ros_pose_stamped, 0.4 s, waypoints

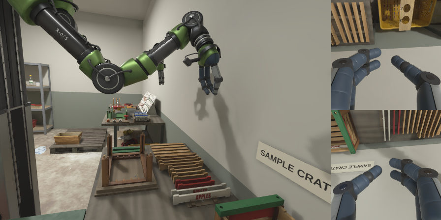R 702 -333 462, 29 5 -96, -3 100 4, 12, tips 0 -15 145, 12 14 146, -12 14 146. L 678 353 466, 15 8 -99, 11 99 9, 17, tips 0 18 145, 12 -16 147, -12 -16 147. Base. Camera 392 -850 490, 26 95 -18, 97 -25 6
right_pose: {position: {x: 0.7022, y: -0.3327, z: 0.4624}, orientation: {x: -0.014, y: 0.989, z: 0.021, w: 0.146}}
right_gripper: {position: 0.0123}
right_thumb: {thumb_x: 0.0000, thumb_y: -0.0153, thumb_z: 0.1452}
right_index: {index_x: 0.0115, index_y: 0.0141, index_z: 0.1462}
right_middle: {middle_x: -0.0115, middle_y: 0.0141, middle_z: 0.1462}
left_pose: {position: {x: 0.6781, y: 0.3532, z: 0.4664}, orientation: {x: 0.058, y: 0.995, z: 0.043, w: 0.074}}
left_gripper: {position: 0.0169}
left_thumb: {thumb_x: 0.0000, thumb_y: 0.0177, thumb_z: 0.1453}
left_index: {index_x: 0.0115, index_y: -0.0163, index_z: 0.1466}
left_middle: {middle_x: -0.0115, middle_y: -0.0163, middle_z: 0.1466}
base: {forward: 0.0000, left: 0.0000, turn_left: 0.000}

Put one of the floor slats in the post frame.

right_pose: {position: {x: 0.6993, y: -0.3297, z: 0.4649}, orientation: {x: -0.009, y: 0.989, z: 0.021, w: 0.145}}
right_gripper: {position: 0.0129}
right_thumb: {thumb_x: 0.0000, thumb_y: -0.0154, thumb_z: 0.1457}
right_index: {index_x: 0.0115, index_y: 0.0145, index_z: 0.1463}
right_middle: {middle_x: -0.0115, middle_y: 0.0145, middle_z: 0.1463}
left_pose: {position: {x: 0.6752, y: 0.3564, z: 0.4670}, orientation: {x: 0.058, y: 0.994, z: 0.045, w: 0.074}}
left_gripper: {position: 0.0168}
left_thumb: {thumb_x: 0.0000, thumb_y: 0.0180, thumb_z: 0.1454}
left_index: {index_x: 0.0115, index_y: -0.0164, index_z: 0.1469}
left_middle: {middle_x: -0.0115, middle_y: -0.0164, middle_z: 0.1469}
